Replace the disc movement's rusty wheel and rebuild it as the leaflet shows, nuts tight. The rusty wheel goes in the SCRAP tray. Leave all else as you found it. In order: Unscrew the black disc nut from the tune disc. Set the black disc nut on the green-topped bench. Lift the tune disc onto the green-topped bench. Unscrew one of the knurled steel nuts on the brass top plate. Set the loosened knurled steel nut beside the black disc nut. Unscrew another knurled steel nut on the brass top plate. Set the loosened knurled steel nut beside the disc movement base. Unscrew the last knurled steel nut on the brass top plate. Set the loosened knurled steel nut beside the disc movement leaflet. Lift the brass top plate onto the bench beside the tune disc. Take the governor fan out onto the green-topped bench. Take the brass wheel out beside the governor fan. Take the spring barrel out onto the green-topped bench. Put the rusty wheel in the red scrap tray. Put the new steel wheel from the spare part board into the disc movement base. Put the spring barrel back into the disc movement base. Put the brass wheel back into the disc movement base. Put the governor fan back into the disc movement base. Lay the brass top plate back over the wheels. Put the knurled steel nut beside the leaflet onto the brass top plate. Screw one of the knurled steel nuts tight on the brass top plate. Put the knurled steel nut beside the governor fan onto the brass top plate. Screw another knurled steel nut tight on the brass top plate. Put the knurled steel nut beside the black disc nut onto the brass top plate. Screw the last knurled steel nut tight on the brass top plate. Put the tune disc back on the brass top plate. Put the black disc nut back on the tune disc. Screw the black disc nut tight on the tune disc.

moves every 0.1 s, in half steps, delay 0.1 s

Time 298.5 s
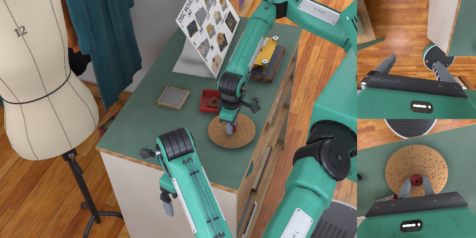C548 R518797505500600500460500408033e565717582 L477752406501600500557500582110e515737331

R528432568
R533452585
R538468595
R539476599
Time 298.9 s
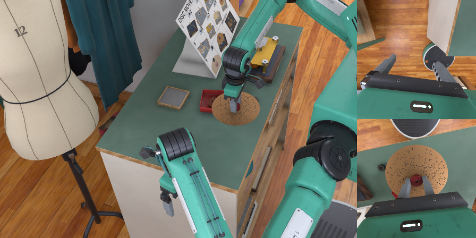C548 R523782519500600500460500408033e578709592 L478752406501600500557500582110e515737331

R540478598
R540480598e587496549
R540478601e590496543
R540478601e590500537
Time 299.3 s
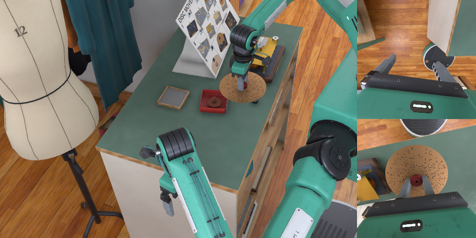C548 R531777541500600500460500408033e598709605 L478752406501600500557500582110e515737331

R539480599e587506532
R539478599e586510527
R539480599500500500500e586506522
R540480601
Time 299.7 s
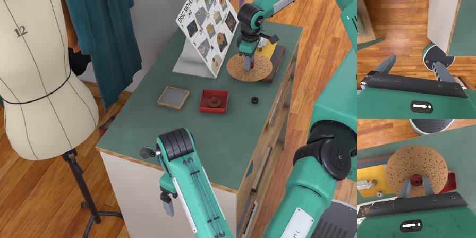C548 R539773563500600500460500408033e618710613 L478752406501600500557500582110e515737331

R540480598
R539480596
R538486595
R532502581
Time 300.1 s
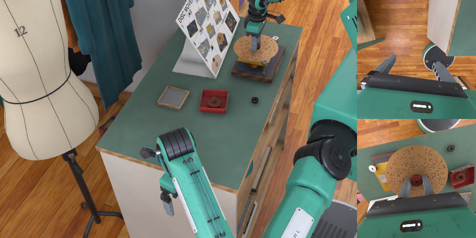C548 R548769585500600500461500408033e637712616 L478752406501600500557500582110e515737331

R525518562
R514524534e516510502
R506520511e503502500
R501510499
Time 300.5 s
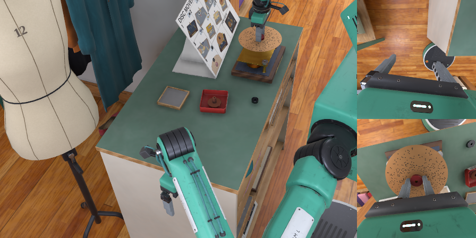C548 R553772599500600500460500408033e645716616 L478752407501600500557500582110e515737331

hold
hold
hold
hold
R503504500
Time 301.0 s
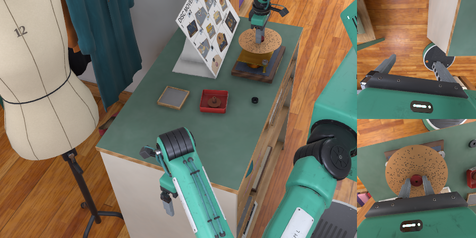C548 R553773599500600500460500408033e645716616 L478752406501600500557500582110e515737331

R504510499
R503514497
R501514499
hold
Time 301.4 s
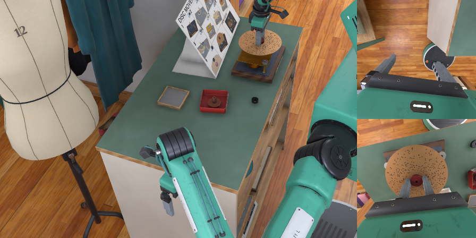C548 R553776599500600500460500408033e645717616 L478752406501600500557500582110e515737331

R503500500
hold
hold
R501508499
R501516499
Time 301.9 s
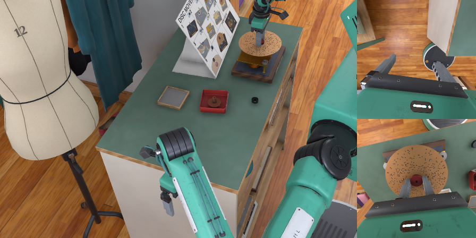C548 R553777599500600500460500408033e645717616 L478752406501600500557500582110e515737331

R503518500
R503514500
hold
hold
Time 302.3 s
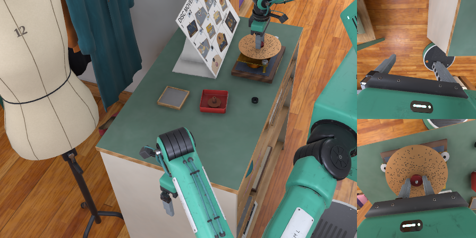C548 R553780599500600500460500408033e645718617 L478752406501600500557500582110e515737331

hold
hold
R503500500500500500513
hold
hold
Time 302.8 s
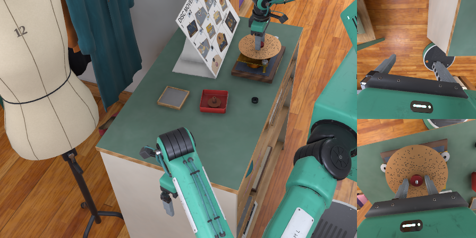C548 R553781599500600501460501408046e645718617 L478752406501600500557500582110e515737331

hold
R501496499
R501486499
R501470499
R503448497499494501500
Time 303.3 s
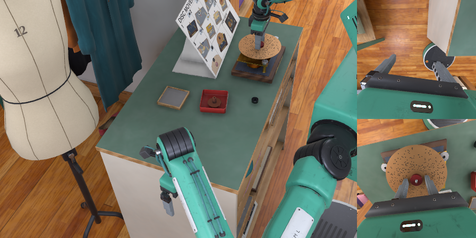C548 R553779599500600501460501408046e645718617 L478752406501600500557500582110e515737331

R501430490499484501500
R496430467500466500500e484470496
R490444442500448500500e469468494
R488478422500438500500
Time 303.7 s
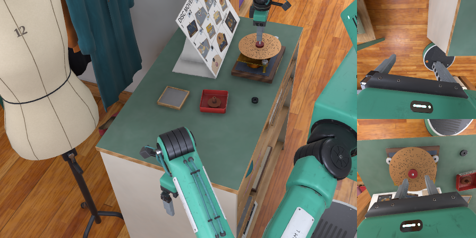C548 R552765594500600500479500402046e644714616 L478752406501600500557500582110e515737331

R485510411500434500490
R485528408499432499500
R485536408499432499500
R486538409499434501500e438504494
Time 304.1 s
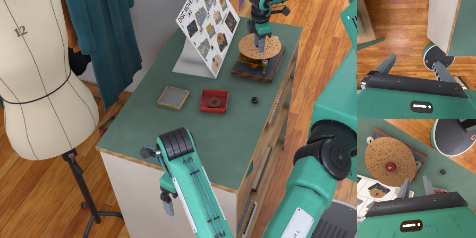C548 R549768574501600500529500404036e634712615 L478752406501600500557500582110e515737331

R486536407499434501500e432502491
R488538411499434501500e425512487
R486544415499434501500e427514485
R489552429499436501500
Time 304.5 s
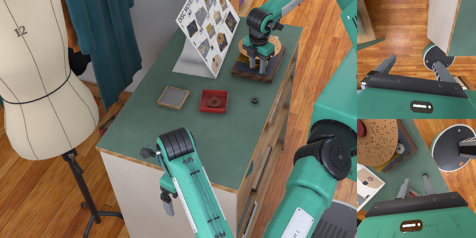C548 R545777554500600501573500431036e619713614 L478752406501600500557500582110e515737331

R492560441499438499500
R496564462499454499500
R500560480499472501500
R501542493
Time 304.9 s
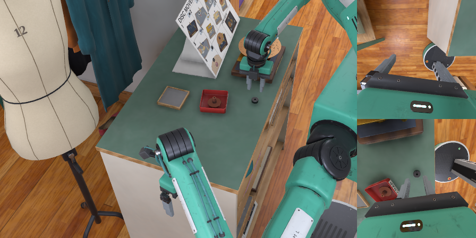C548 R543790543501600500594499465036e606719611 L477752406501600500557500582110e515737331

R503524500
R503510500500500500500
hold
R503500500
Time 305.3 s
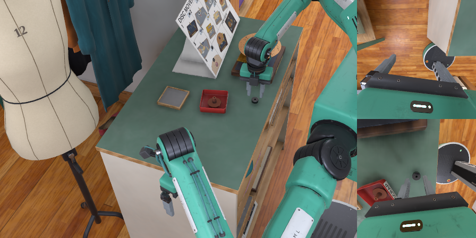C548 R543795542500600500595500468036e604723611 L478752406501600500557500582110e515737331

hold
hold
hold
R503506500
R501516499
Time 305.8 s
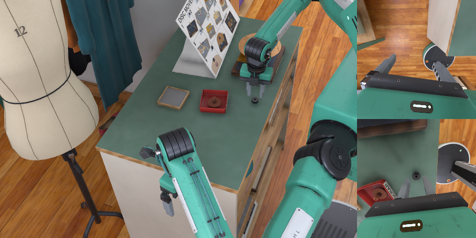C548 R543795542500600500595500468036e604723611 L478752406501600500557500582110e515737331

R501524499
R501526499
R503524500
R503518500
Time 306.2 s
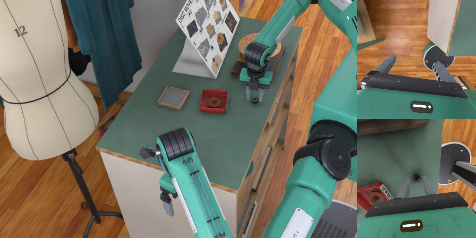C548 R543801542501600500595499468036e603726610 L478752406501600500557500582110e515737331

R503510500
hold
hold
R503498500500500500464
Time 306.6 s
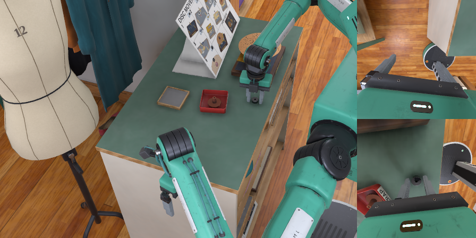C548 R543803542500600500595500468036e603728610 L478752406501600500557500582110e515737331

hold
hold
hold
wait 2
R501482501499496501500e503484500
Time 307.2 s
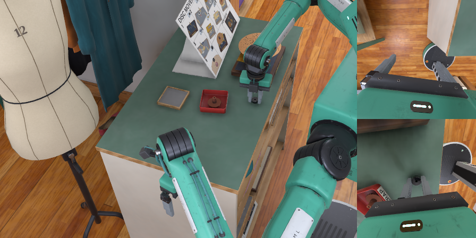C548 R543803542501600500595499468025e603728610 L478752406501600500557500582110e515737331

R503464506499488501500
R507442521500466500500
R511426540500444500500
R514424562500430500500
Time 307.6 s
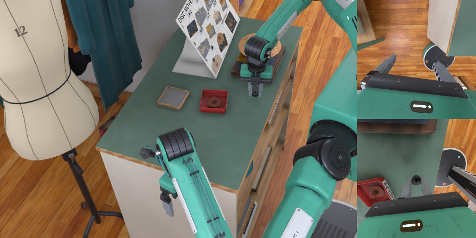C548 R543794545500600500599500486025e606723611 L477752406501600500557500582110e515737331

R516436582500424500500
R519448596500422500500
R521456601500420500500e578492513
R521456603500418500500e573492509
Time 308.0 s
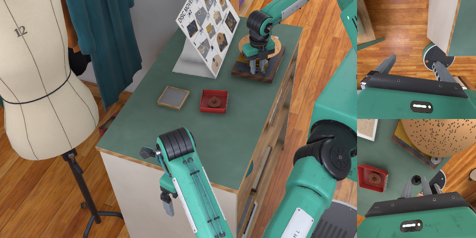C548 R547780564500600500590500543025e622719615 L478752406501600500557500582110e515737331

R522456602501420499500e565498506
R521460601501422499500e558502505
R519464596500424500500e549502502
R519482588500438500500
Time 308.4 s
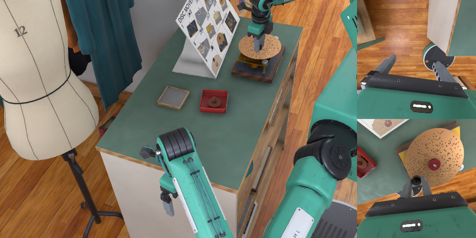C548 R551771586500600500550500587025e638718617 L478752406501600500557500582110e515737331

R515502572501456501500
R508514542501476501500
R504520513
R503512500
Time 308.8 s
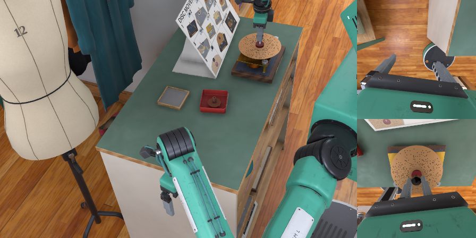C548 R553772599500600499524501597025e645720617 L478752407501600500557500582110e515737331

hold
hold
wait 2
R501504499
R501510499
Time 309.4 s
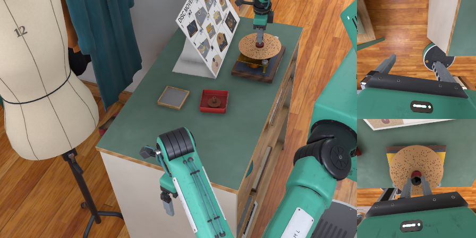C548 R553773599500600500524500597025e645721617 L478752406501600500557500582110e515737331

R503512500
R503512500
R503512500
R503518500
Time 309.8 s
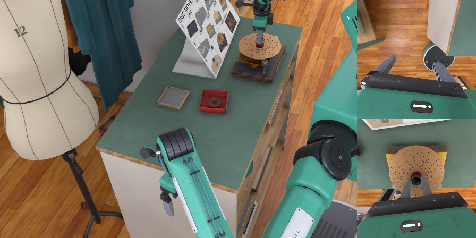C548 R553775599499600500524500597025e645722617 L478752406501600500557500582110e515737331

hold
hold
R503510500
R503502500
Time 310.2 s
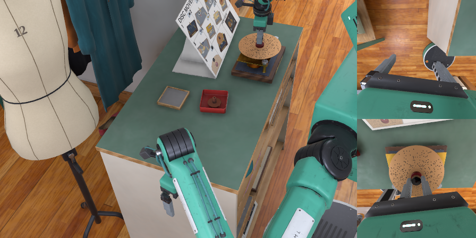C548 R553775599499600500524500597025e645722617 L478752406501600500557500582110e515737331

R503492500
R503486500
R504486499
hold
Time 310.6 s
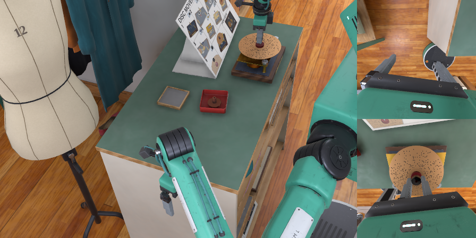C548 R553774599500600500524500597025e645721617 L477752407501600500557500582110e515737331

R501498499
hold
hold
hold
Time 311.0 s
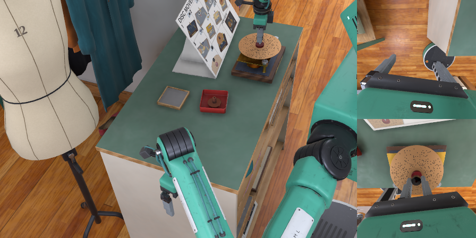C548 R553773599500600500524500597025e645721617 L478752406501600500557500582110e515737331

R503504500
R503508500
R503510500
R503512500
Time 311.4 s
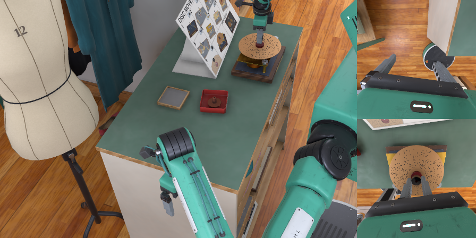C548 R553774599500600500524500597025e645722617 L478752406501600500557500582110e515737331

R503512500
R503514500
R500514500
hold
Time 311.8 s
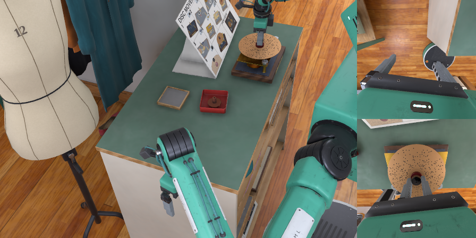C548 R554776599500600500524500597025e645723617 L478752406501600500557500582110e515737331

hold
R499502501
R499502501500506500500e497494500
R499502501501546499500e497490500
R499502501501588499500
